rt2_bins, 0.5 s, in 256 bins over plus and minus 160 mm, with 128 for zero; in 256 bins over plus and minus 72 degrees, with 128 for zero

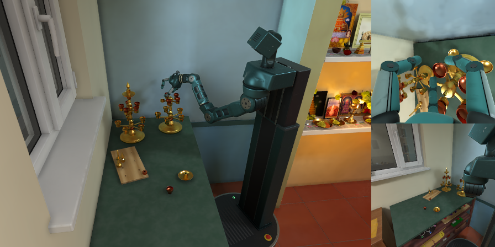R 293 -624 264, 39 -51 -77, -45 63 -64, 57, tips 0 -37 152, 32 18 152, -32 19 152. Base. Camera 947 925 1019, -40 -76 -51, -89 45 3

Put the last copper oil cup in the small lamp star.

0 157 160 161 133 132 137 178 128 134 127 122 124 127 134 124 127 128 128 128
